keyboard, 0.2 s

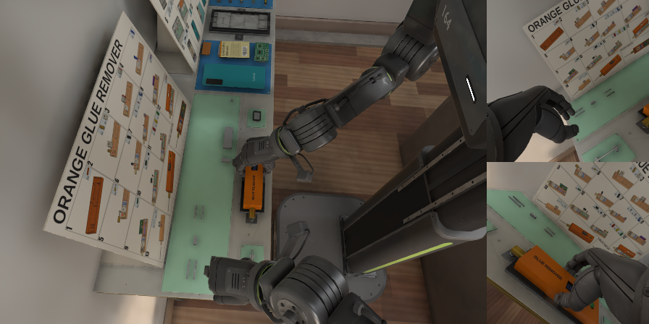R 39 649 301, 0 100 0, -100 0 6, 35, tips 12 15 104, 19 63 105, 5 63 105, -8 37 47, -19 35 42. L -8 559 79, 1 98 21, 100 0 -6, 15, tips 13 -26 104, 20 -53 105, 6 -53 106, -8 -34 55, -18 -33 50. Base. Camera 687, 2 89 45, 100 -2 0

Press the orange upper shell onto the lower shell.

R> thumb -2 -23 5 index 1 12 2 middle 0 12 3
